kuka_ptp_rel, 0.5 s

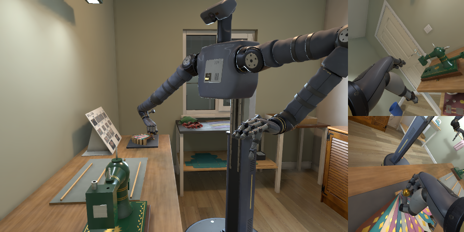R joints 31 43 114 38 -59 -108 162, 126 -655 51, 0 0 -100, -19 98 0, 15, tips 17 26 106, 17 68 108, 7 44 72, -10 39 62, -22 40 58. L joints -14 98 -65 132 -77 -77 145, 337 379 253, 72 0 -70, -70 0 -72, 96, tips 15 12 123, 21 -106 124, 4 -106 125, -13 -107 122, -28 -104 102. Torso joints 811. Base. Camera 900 829 459, -54 -83 -16, -83 55 -1

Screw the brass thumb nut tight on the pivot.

R: PTP_REL {A1 0.33, A2 -13.24, A3 -15.31, A4 16.16, A5 -5.76, A6 4.21, A7 -34.86}
R: GRIP(15.6)
R: SET_ring({ring_x 0.1, ring_y 1.5, ring_z 2.1})
R: SET_little({little_x 0.4, little_y -0.8, little_z 1.7})
L: PTP_REL {A1 -0.02, A2 0.26, A3 -0.08, A4 0.16, A5 -0.02, A6 -0.14, A7 0.12}
SET_torso({t1 -1.1})
